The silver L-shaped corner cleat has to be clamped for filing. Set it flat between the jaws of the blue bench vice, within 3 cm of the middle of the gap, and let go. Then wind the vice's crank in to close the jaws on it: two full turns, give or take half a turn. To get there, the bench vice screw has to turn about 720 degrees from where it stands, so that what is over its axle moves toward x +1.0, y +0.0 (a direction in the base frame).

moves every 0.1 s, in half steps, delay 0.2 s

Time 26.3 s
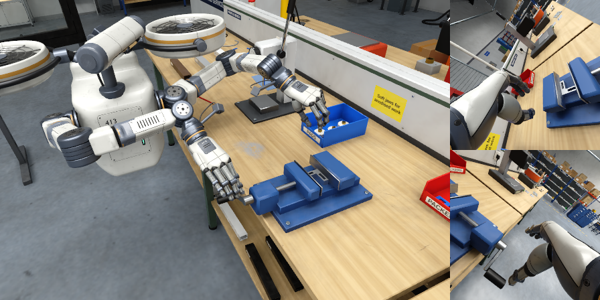C536 R492640408523596486554476419095t515488623i521606624m504606625r487607622l472604602e405602405 L559626457540591487442536573035t515478625i524428625m507428625r490460566l478461560e495607539

hold
hold
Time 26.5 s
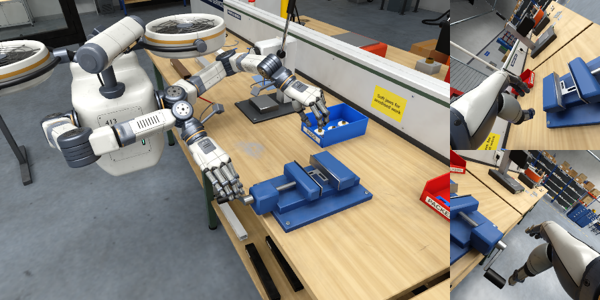C536 R492640408523596486554476419095t515488623i521606624m504606625r487607622l472604602e405602405 L559626457540591487442536573035t515478625i524428625m507428625r490460566l478461560e495607539

hold
hold
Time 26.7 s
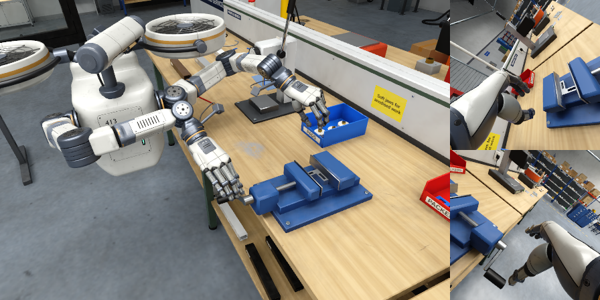C536 R492640408523596486554476419095t515488623i521606624m504606625r487607622l472604602e405602405 L559626457540591487442536573035t515478625i524428625m507428625r490460566l478461560e495607539

done
